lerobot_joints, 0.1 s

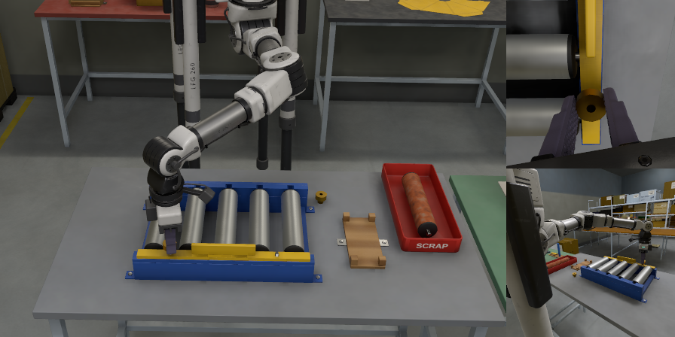R joints -3 98 104 69 77 79 -151, 787 -322 100, 0 -1 -100, 100 -5 0, 27. Torso joints 655. Base. Camera 1815 -417 989, -80 22 -56, 25 97 1
{"j1.pos": -2.9, "j2.pos": 98.4, "j3.pos": 104.4, "j4.pos": 69.2, "j5.pos": 77.0, "j6.pos": 79.3, "j7.pos": -151.3, "grip.pos": 25, "t1.pos": 655.0, "forward.pos": 0.0, "left.pos": 0.0, "turn_left.pos": 0.0}

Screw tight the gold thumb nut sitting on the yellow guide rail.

{"j1.pos": -3.1, "j2.pos": 98.2, "j3.pos": 104.0, "j4.pos": 69.5, "j5.pos": 77.3, "j6.pos": 79.5, "j7.pos": -144.6, "grip.pos": 0, "t1.pos": 655.0, "forward.pos": 0.0, "left.pos": 0.0, "turn_left.pos": 0.0}
